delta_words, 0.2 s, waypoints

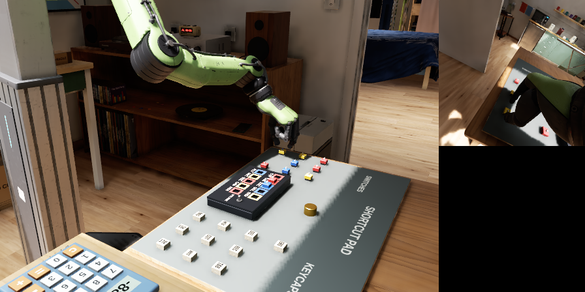R 180 400 1019, 6 99 12, 82 1 -57, 12, tips 15 28 124, 15 67 126, 6 44 74, -10 40 66. Base. Camera 445, 0 37 93, 100 0 0

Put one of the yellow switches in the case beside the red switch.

R near 1 tipaway 0 close 1t500500500i500499499m500500499r500500499
